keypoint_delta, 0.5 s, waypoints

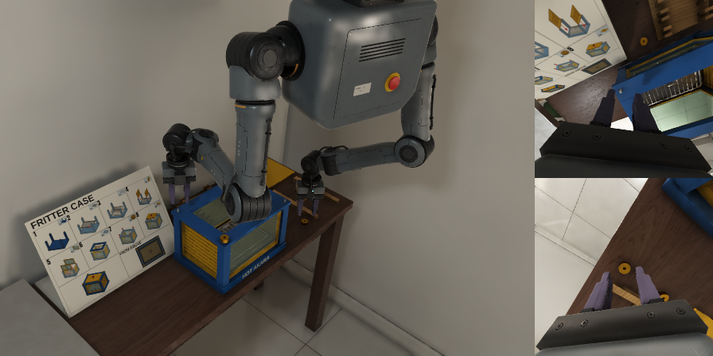R 227 1130 1447, 0 100 0, -100 0 -8, 42. L -198 946 1239, 0 100 0, 97 0 24, 32. Base. Camera 1195, 4 57 82, 100 -7 0

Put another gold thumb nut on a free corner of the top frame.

R498535501500501502500501502 L500500500
